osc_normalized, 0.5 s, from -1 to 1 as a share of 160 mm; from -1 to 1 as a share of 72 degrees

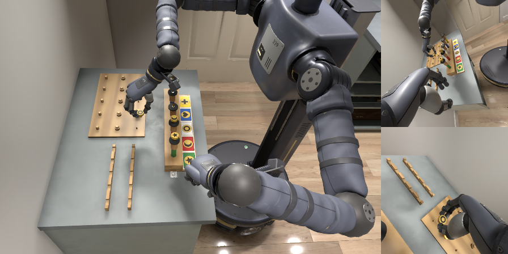R 545 27 93, 0 0 -100, 98 20 0, 17, tips 15 31 124, 23 63 125, 6 63 124, -10 40 58, -21 40 53. L 415 390 204, 0 0 -100, -21 98 0, 31, tips 15 -24 124, 24 -70 125, 6 -70 125, -10 -40 66, -21 -39 60. Base. Camera 571 695 829, -19 -61 -77, -98 21 8

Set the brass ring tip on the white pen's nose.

[-0.450, 0.100, 0.428, 0.001, -0.002, 0.003, 0.97, 0.006, 0.023, -0.005, 0.000, -0.015, 0.000, -0.002, -0.016, -0.004, -0.005, 0.011, -0.012, -0.003, 0.008, -0.007, 0.000, 0.000, 0.000, 0.000, 0.000, 0.000, 0.37, 0.000, 0.000, 0.000, 0.000, 0.000, 0.000, 0.000, 0.000, 0.000, 0.000, 0.000, 0.000, 0.000, 0.000, 0.000, 0.000, 0.000, 0.000]
